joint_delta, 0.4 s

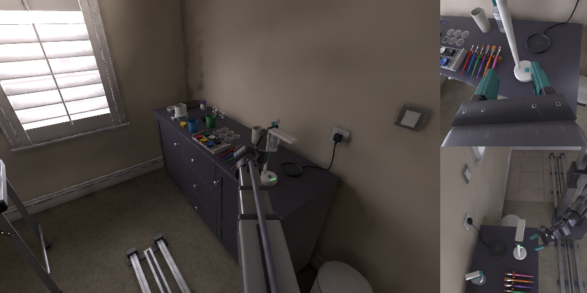R joints 35 85 85 -45 -40 -127, 584 -477 195, 37 -81 -45, -91 -41 0, 60. Torso joints 589. Camera 29 119 713, 71 -49 -52, -57 -82 0

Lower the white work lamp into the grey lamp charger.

R499499499487505510500 T452
